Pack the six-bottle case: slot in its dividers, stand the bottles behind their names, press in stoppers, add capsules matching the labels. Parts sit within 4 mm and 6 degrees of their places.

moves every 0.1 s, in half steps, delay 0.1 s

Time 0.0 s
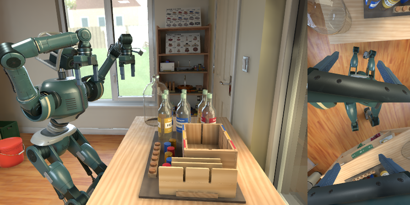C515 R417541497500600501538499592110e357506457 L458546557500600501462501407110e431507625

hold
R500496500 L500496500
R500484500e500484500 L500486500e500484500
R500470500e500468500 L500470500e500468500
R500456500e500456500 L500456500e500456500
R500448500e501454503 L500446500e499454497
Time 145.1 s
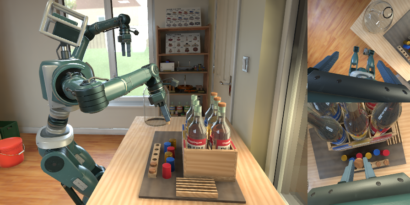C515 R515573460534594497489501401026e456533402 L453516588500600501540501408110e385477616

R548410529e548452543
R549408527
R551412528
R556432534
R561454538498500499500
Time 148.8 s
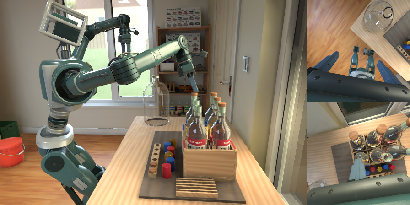C515 R544551473534594496489500401000e474519423 L453516588500600501540501408110e385477616

R503530499
R506542499
R506552499
R506554499
R506548499
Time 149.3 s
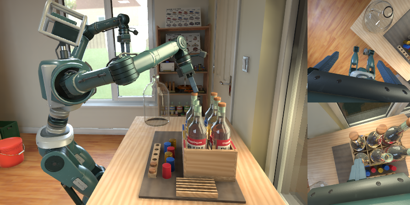C515 R544552473537593497489501401000e474520423 L452516588500600501540500408110e385476616

R504526498
R501506498499500509532
R496498500
R493492500499500502537
R493492500
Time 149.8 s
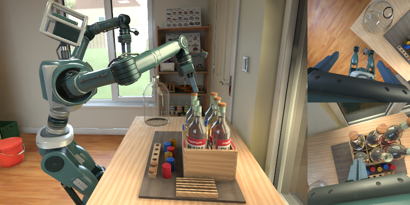C515 R544551473533594496489500401012e474520423 L453516588500600501540501408110e385477616

R497496501
hold
hold
hold
R500502500
R500512500
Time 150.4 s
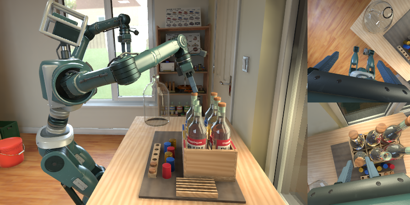C515 R543551473534594496489500401037e474520423 L453516588500600501540501408110e385477616

R500520500
R500518500
R500512500
hold
hold
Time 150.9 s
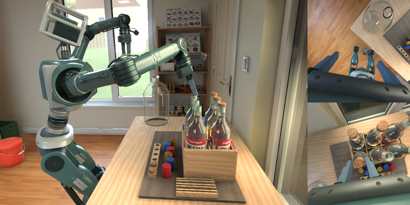C515 R543554473534594496489499401037e474521423 L453516588500600501540501408110e385477616

hold
R500500500502500501463
hold
hold
hold
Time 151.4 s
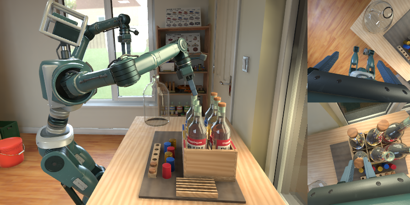C515 R543554473533594496489500401026e474521423 L453516588500600501540501408110e385477616

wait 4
R500496500
R498492499
R498490499
R498488499
R497488501499500497500
hold
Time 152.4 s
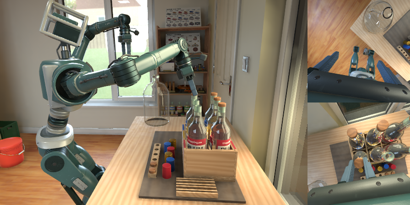C515 R543554472533594496489500401026e474521422 L453516588500600501540501408110e385477616

hold
hold
R499494502
R500500500501500498511
hold
hold
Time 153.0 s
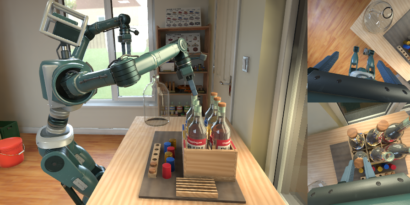C515 R543553473534594497489501401034e474521422 L453516588500600501540501408110e385476616

hold
R498502499
R497484501
R494464498
R474454481
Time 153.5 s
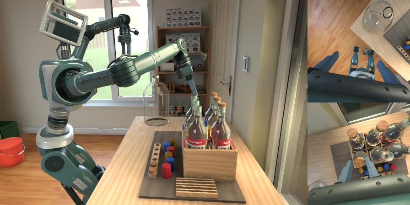C515 R543552473534594497489501401037e474520423 L453516588500600501540501408110e385477616

R448460462
R424480444
R413504436
R413530436499500502500
R418554439
